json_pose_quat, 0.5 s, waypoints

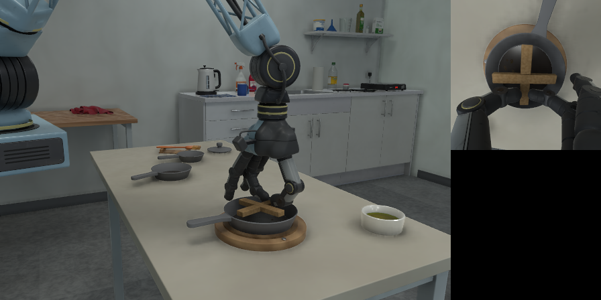R 495 -412 56, 0 1 -100, -6 100 1, 10, tips 0 -20 158, 30 95 176, 0 14 160, -30 108 170. Camera -24 -959 336, 58 78 -22, 81 -59 1
{"arm": {"position": [0.495, -0.412, 0.056], "rotation": [0.001, -0.028, 1.000, 0.004], "gripper": 0.010, "thumb": [0.000, -0.020, 0.158], "index": [0.030, 0.095, 0.176], "middle": [0.000, 0.014, 0.160], "ring": [-0.030, 0.108, 0.170]}}

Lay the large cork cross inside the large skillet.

{"arm": {"position": [0.495, -0.411, 0.034], "rotation": [0.002, -0.028, 1.000, 0.001], "gripper": 0.000, "thumb": [0.000, -0.014, 0.155], "index": [0.030, 0.095, 0.177], "middle": [0.000, 0.006, 0.156]}}
